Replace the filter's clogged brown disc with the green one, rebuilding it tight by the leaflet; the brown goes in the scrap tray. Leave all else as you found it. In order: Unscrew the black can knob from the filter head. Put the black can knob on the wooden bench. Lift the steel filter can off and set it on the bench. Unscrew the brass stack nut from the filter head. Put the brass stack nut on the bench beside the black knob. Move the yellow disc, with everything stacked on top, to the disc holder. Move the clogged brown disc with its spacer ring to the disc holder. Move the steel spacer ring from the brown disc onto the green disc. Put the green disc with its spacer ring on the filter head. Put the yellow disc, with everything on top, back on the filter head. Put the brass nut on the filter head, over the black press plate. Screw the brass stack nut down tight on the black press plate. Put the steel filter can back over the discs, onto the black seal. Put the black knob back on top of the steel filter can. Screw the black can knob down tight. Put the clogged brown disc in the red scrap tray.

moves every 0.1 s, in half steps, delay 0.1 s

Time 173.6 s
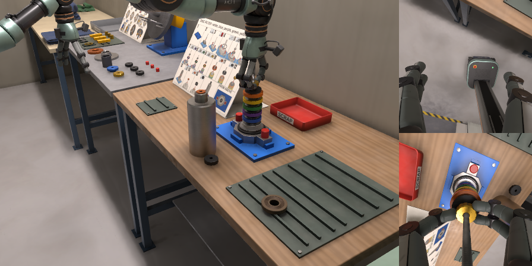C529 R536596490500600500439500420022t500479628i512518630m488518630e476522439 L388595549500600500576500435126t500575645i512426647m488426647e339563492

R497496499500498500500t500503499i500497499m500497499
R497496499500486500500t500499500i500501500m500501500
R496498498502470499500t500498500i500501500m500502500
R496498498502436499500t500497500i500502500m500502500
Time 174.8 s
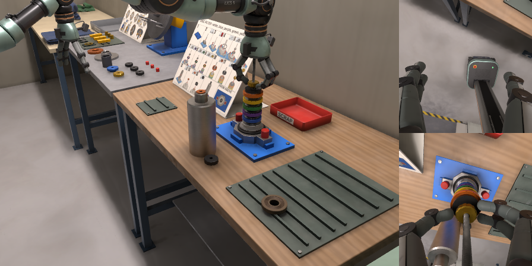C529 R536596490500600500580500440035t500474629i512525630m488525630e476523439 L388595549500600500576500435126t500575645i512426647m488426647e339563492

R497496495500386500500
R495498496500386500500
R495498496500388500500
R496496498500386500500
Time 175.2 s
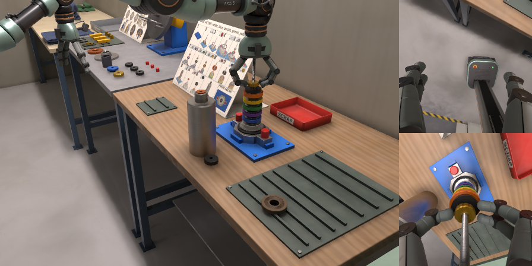C529 R536596490500600500598500518035t500474629i512525630m488525630e476523439 L388595549500600500576500435126t500575645i512426647m488426647e339563492

R498496497500388500500
R498496497501390502500
R497498495501386502500
R497496495500386500500
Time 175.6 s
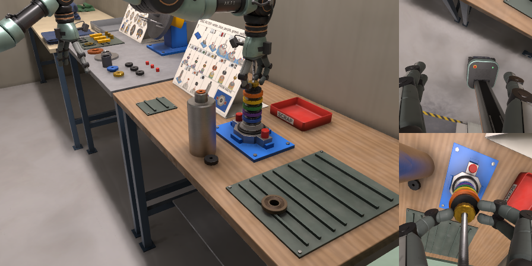C529 R536596490499600500554500584035t500474629i512525631m488525630e476523439 L388595549500600500576500435126t500575645i512426647m488426647e339563492

R497496495500388500500
R496496498500386500500
R496496498502386499500
R496496498502386499500
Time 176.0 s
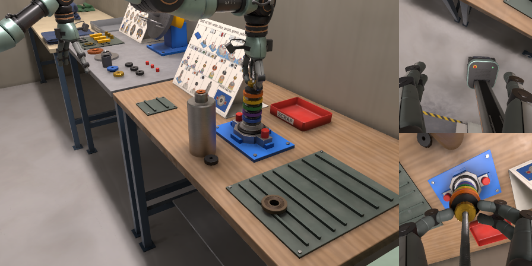C529 R536596490500600500475500597035t500474629i512525630m488525630e476522439 L388595549500600500576500435126t500575645i512426647m488426647e339563492

R497498495500386500500
R498498497500388500500
R496496498500386500500
R496496498500388500500
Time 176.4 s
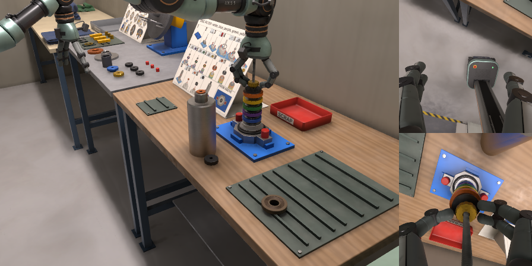C529 R536597490500600500412500547035t500474629i512525630m488525630e476522439 L388595549500600500576500435126t500575645i512426647m488426647e339563492

R496496498500388500500
R496496498500386500500
R495496496500394500500
R495498496502434499500
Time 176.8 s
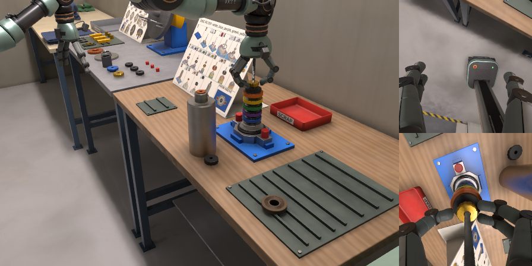C529 R536596490500600500405500467035t500474629i512525630m488525630e477521440 L388595549500600500576500435126t500575645i512426647m488426647e339563492

R495498496
R495496496500496500500
hold
hold
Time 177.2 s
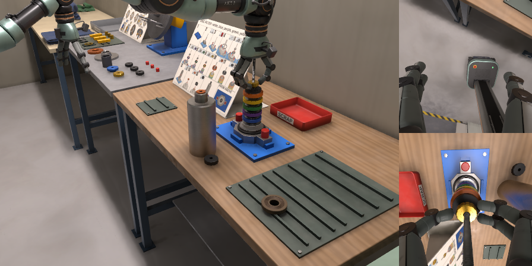C529 R536596490500600500414500449035t500474629i512525631m488525630e476523439 L388595549500600500576500435126t500575645i512426647m488426647e339563492

hold
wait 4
R495496496t500506500i500495500m500495500
hold
R497498495500502500500i500495500m500495500
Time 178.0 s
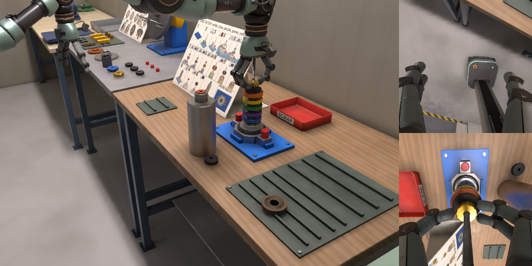C529 R536596490500600500414500449030t500476629i512523631m488523630e476523439 L388595549500600500576500435126t500575645i512426647m488426647e339563492

R497498495500504500500t500498500i500495500m500495500
R495496496500514500500t500501499i500497499m500498499
R495496496500530500500t500509495i500492496m500493496
R498498497500562500500t500516491i500488493m500488493
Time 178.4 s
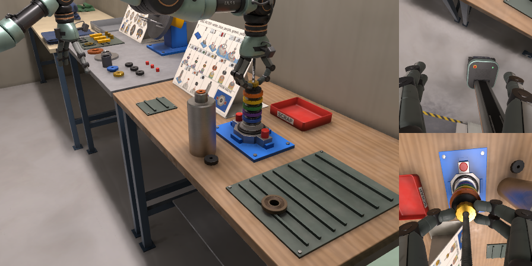C529 R536596490500600500410500456025t500477629i512520631m488519630e476523439 L388595549500600500576500435126t500575645i512426647m488426647e339563492

R498498497500594500500t500514493i500490495m500490495
R495496496499610498500t500513495i500489496m500490497
R495494496501614497500t500513495
R495496496502614499500t500514493i500487495m500488496
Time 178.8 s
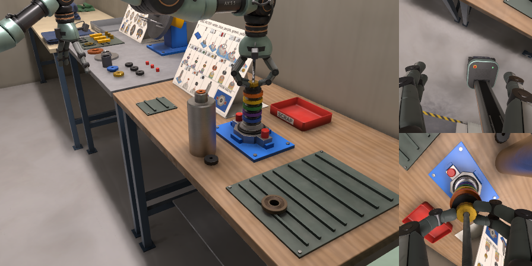C529 R536596490500600500402500522022t500480628i512519630m488518629e476523439 L388595549500600500576500435126t500575645i512426647m488426647e339563492

R495498496500612500500t500515491i500487493m500488494
R495498496500614500500t500516491i500486493m500487494
R493496497500612500500t500514493i500487495m500488495
R494496499500614500500t500512494i500489496m500490496
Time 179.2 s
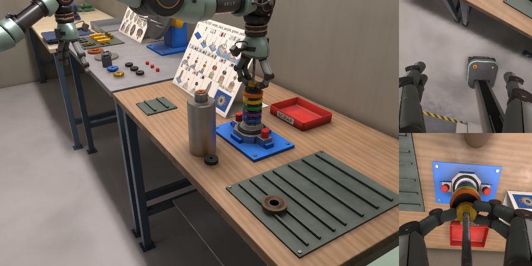C529 R536596490500600500450500587021t500480629i512518630m488518630e476524438 L388595549500600500576500435126t500575645i512426647m488426647e339563492

R496496498500612500500t500513494m500489496
R494496499500612500500i500489495m500490496
R494498499500612500500t500512494
R494498499500614500500
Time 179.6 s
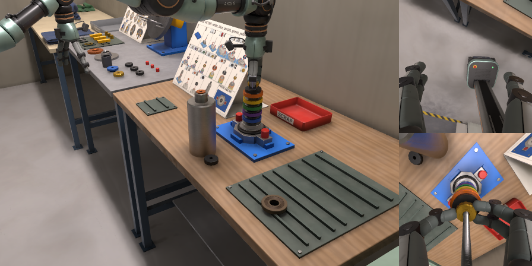C529 R536596490500600500530500595022t500480629i512518630m488518630e476524439 L388595548500600500576500435126t500575645i512426647m488426647e339563492

R496498498500610500500t500511495i500490496m500491497
R496498498500612500500i500491496
R496498498500614500500m500492497
R497498499499614498500
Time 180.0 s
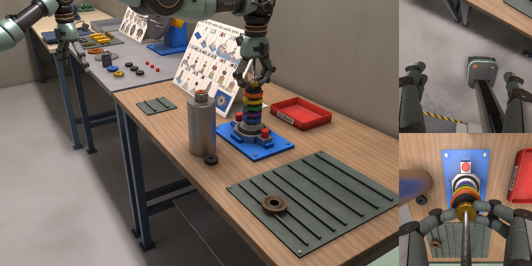C529 R535596490500600500590500543022t500479629i512518630m488518630e476524439 L388595549500600500576500435126t500575645i512426647m488426647e339563492

R497498499499612498500
R497498499500612500500t500510495
R497498499500612500500
R497498499500612500500
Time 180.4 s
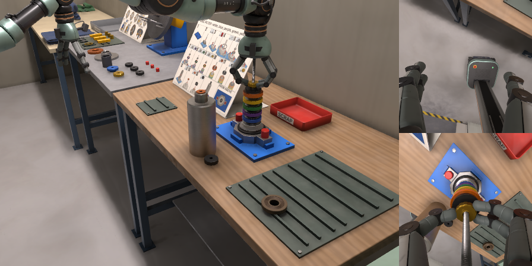C529 R535596490500600500593500463022t500479629i512518630m488518630e476523439 L388595549500600500576500435126t500575645i512426647m488426647e339563492

R497498499500614500500
R498498497500614500500
R498498497500612500500
R498498497499612498500
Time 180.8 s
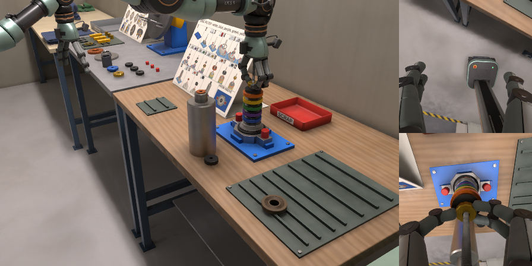C529 R535596490499600500536500407022t500479629i512518630m488518630e476523439 L388595549500600500576500435126t500575645i512426647m488426647e339563492

R498498497499614498500
R498498497500614500500
R498498497500604500500
R498498497500570500500
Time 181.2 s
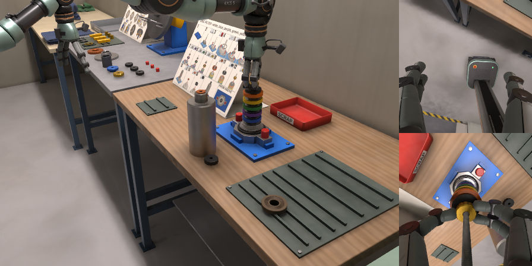C529 R536596490500600500457500410022t500479629i512518631m488518630e476523439 L388595549500600500576500435126t500575645i512426647m488426647e339563492

hold
Rt500509496i500492497m500493497
Rt500508497i500494498m500494498
Rt500506497i500495498m500496498
Rt500502499i500498499m500498499
R498498497500498500500t500499500i500500499m500501500
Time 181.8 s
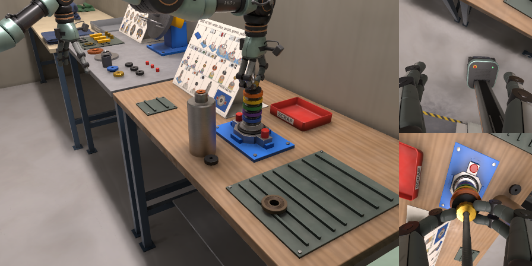C529 R536596490500600500439500420023t500479629i512519631m488519631e476523439 L388595549500600500576500435126t500575645i512426647m488426647e339563492

R496498498500486500500t500498500i500502500m500502500
R496498498502468499500t500497500i500503500m500503500
R495498496502436499500t500496500i500504500m500504500
R497498495500406500500t500495500i500505500m500505500
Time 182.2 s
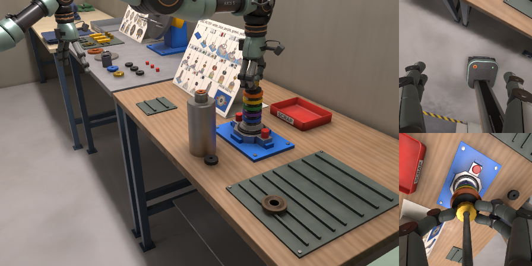C529 R536596490500600500453500412028t500476629i512522631m488521631e476523439 L388595549500600500576500435126t500575645i512426647m488426647e339563492

R497496495500390500500t500498500i500503500
R496496498500390500500m500502500
R495498496500386500500
R496496498500386500500
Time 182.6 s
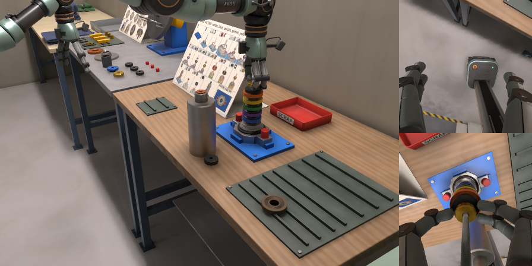C529 R536597490500600500530500404035t500473629i512525631m488525631e476523439 L388595549500600500576500435126t500575645i512426647m488426647e339563492

R495496496500386500500
R495496496500388500500
R495498496500388500500
R496498498500390500500
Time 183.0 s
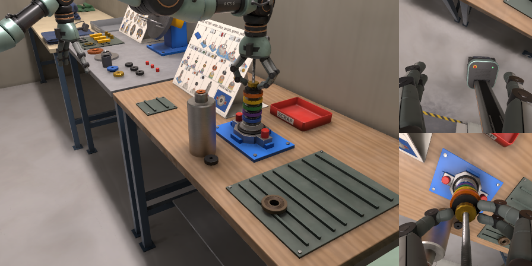C529 R535596490500600499591500458035t500474629i512525631m488525631e476524439 L388595549500600500576500435126t500575645i512426647m488426647e339563492

R496496498501388502500
R497496495501386502500
R497496495502386499500
R497498495502388499500
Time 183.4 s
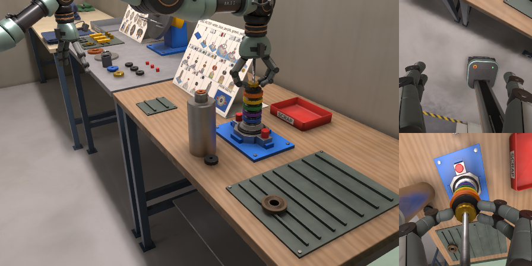C529 R536596490500600500593500538035t500474629i512525631m488525631e476523439 L388595549500600500576500435126t500575645i512426647m488426647e339563492

R497498495500388500500
R498496497500388500500
R496496498500388500500
R496496498500386500500
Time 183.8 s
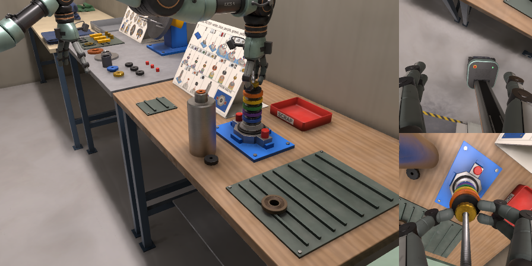C529 R536597490500600500536500593035t500474629i512525631m488525631e476524438 L388595549500600500576500435126t500575645i512426647m488426647e339563492

R496496498500386500500
R496496498500388500500
R498496497500388500500
R498496497500386500500
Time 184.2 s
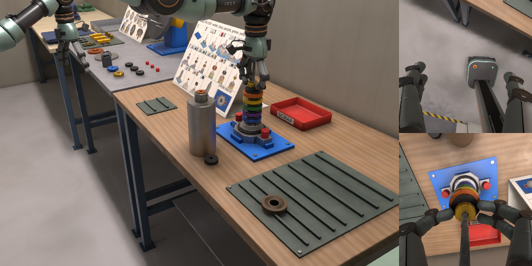C529 R536596490500600500455500589035t500474629i512525631m488525631e476523439 L388595549500600500576500435126t500575645i512426647m488426647e339563492

R497498495500390500500
R495498496500388500500
R496496498500388500500
R496496498502388499500
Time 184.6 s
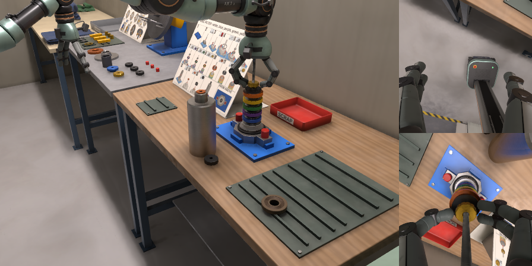C529 R536597490500600500404500528035t500474629i512525631m488525631e476523439 L388595549500600500576500435126t500575645i512426647m488426647e339563492

R496496498502388499500
R495498496500396500500
R496496498500434500500
hold
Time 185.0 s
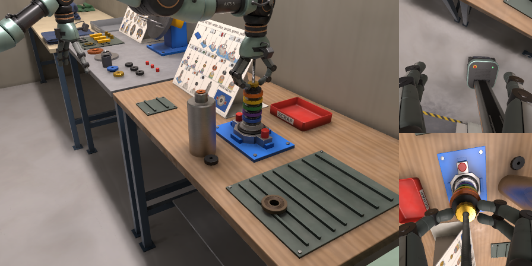C529 R536596490500600500412500453035t500474629i512525631m488525631e476524439 L388595549500600500576500435126t500575645i512426647m488426647e339563492

R496498498500496500500
hold
hold
R497496495t500505501i500495500m500496500
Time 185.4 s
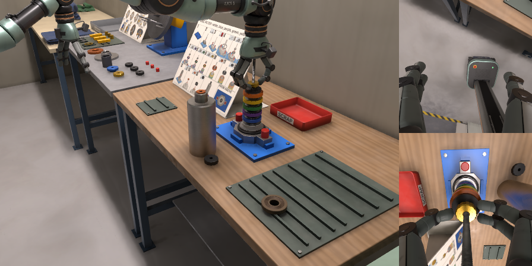C529 R536597490500600500414500449035t500474629i512525631m488525631e476523439 L388595549500600500576500435126t500575645i512426647m488426647e339563492

R497496495500502500500t500506501m500495500
Rt500505500i500495500m500495500
R498496497500504500500t500498500i500494500m500495500
R495496496500514500500t500501498i500497499m500497499
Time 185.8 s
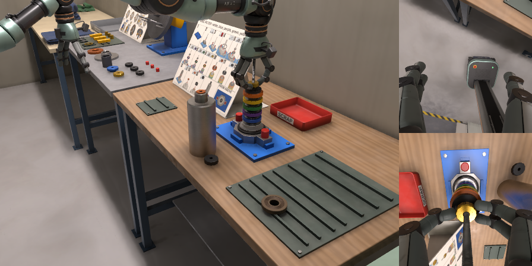C529 R536596490500600500414500450026t500478630i512521631m488521631e476523439 L388595549500600500576500435126t500575645i512426647m488426647e339563492

R495496496502530499500t500509494i500492495m500492496
R498498497502562499500t500517490i500487492m500487493
R498496497500594500500t500518490i500486492m500487493
R498494497500612500500t500516493i500487495m500488495
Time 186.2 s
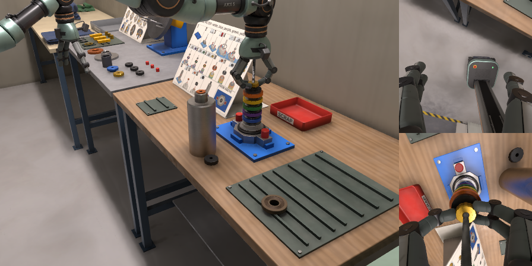C529 R536597490500600500402500480022t500479628i512518629m488518629e476524438 L388595549500600500576500435126t500575645i512426647m488426647e339563492

R495494496500614500500t500512495i500489496m500490496
R495494496500610500500t500513493i500488495m500489495
R495496496500612500500t500514492i500487494m500488494
R496496498500614500500t500514493m500488495
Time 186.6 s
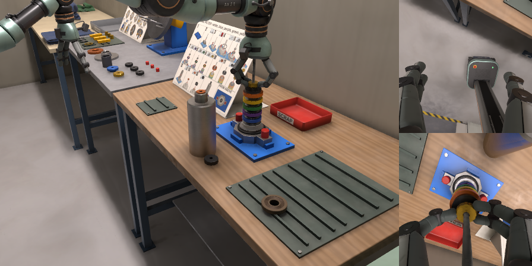C529 R536597490500600500419500559022t500480629i512518630m488518630e476524438 L388595549500600500576500435126t500575645i512426647m488426647e339563492

R496496498500612500500t500513493i500488494m500489495
R496496498500614500500t500512494i500489495m500490496
R496496498500614500500t500511494
R496496498500612500500m500491496
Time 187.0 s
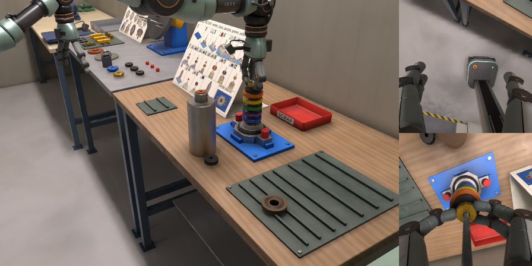C529 R536597490500600500488500599022t500480629i512518630m488518630e476524438 L388595549500600500576500435126t500575645i512426647m488426647e339563492

R496496498500614500500t500511495i500490496
R496496498500612500500
R496496498500614500500
R496496498500612500500t500511495
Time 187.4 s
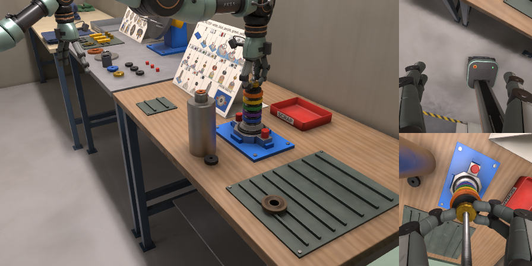C529 R535597490500600500565500576022t500479629i512518630m488518630e476524438 L388595549500600500576500435126t500575645i512426647m488426647e339563492

R496496498500614500500i500491496
R496496498500612500500
R496496498500614500500
R496496498500614500500
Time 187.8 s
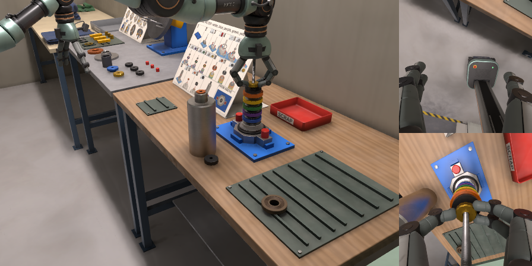C529 R535597490500600500600500504022t500479629i512518630m488518630e476524438 L388595549500600500576500435126t500575645i512426647m488426647e339563492

R496496498500614500500
R498496497500614500500
R498496497500612500500
R498496497500614500500
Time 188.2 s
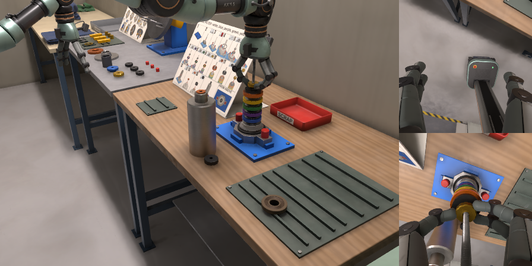C529 R535597490500600500570501429022t500479629i512518630m488518630e476524438 L388595549500600500576500435126t500575645i512426647m488426647e339563492

R498496497500612500500
R498496497500614500500
R498496497500612500500
R498496497500612500500
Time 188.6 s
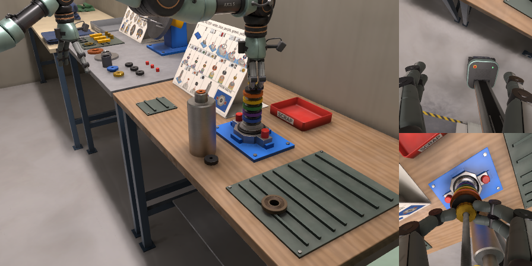C529 R536597490500600501496501400022t500479629i512518630m488518630e476524438 L388595549500600500576500435126t500575645i512426647m488426647e339563492

R498496497500608500500
R498496497500568500500
R496496498500524500500
Rt500507497i500494497m500495498
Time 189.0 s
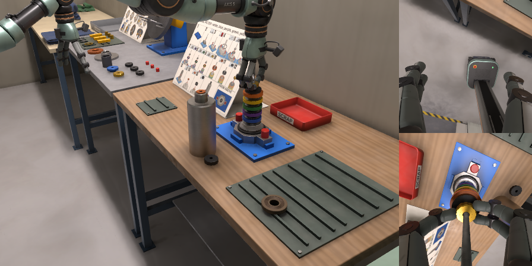C529 R536597490500600500440500420022t500479629i512518630m488518630e476524438 L388595549500600500576500435126t500575645i512426647m488426647e339563492

Rt500506497
Rt500505498i500495498m500496498
Rt500502499i500498499m500498499
R495496496500496500500t500499500i500501500m500500499
R497498495500486500500t500498500i500502500m500501500
R497498495500470500500t500497500i500503500m500503500
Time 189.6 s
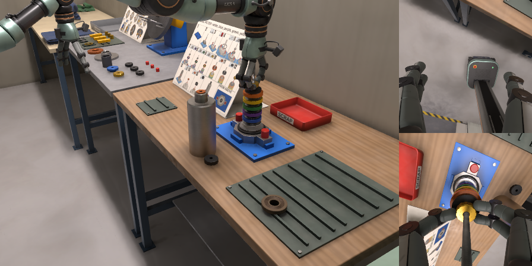C529 R536597490500600501440500420025t500478629i512520631m488519630e476524438 L388595549500600500576500435126t500575645i512426647m488426647e339563492

R496496498500436500500t500496500i500504500m500504500
R496498498500406500500t500495500i500504500m500505500
R496498498500392500500t500498500
R495498496500386500500
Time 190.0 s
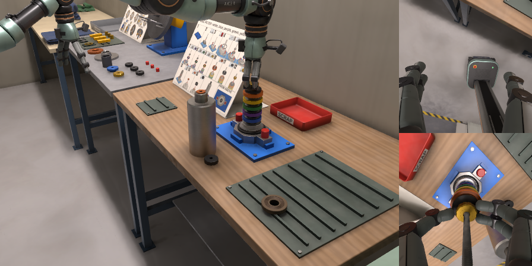C529 R536597490500600500479500402033t500474629i512524631m488523630e476523439 L388595549500600500576500435126t500575645i512426647m488426647e339563492

R495496496500386500500
R495496496500386500500
R495496496502388499500
R495496496502386499500
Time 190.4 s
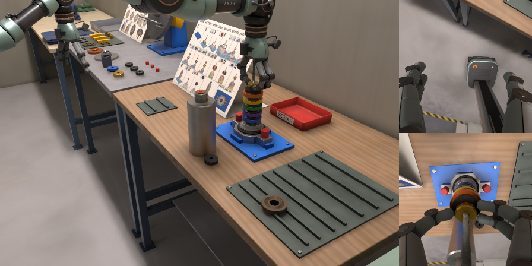C529 R536597490499600500557500418035t500473629i512525631m488525630e476523439 L388595549500600500576500435126t500575645i512426647m488426647e339563492

R497498495500388500500
R498496497500386500500
R496496498500386500500
R495498496500388500500
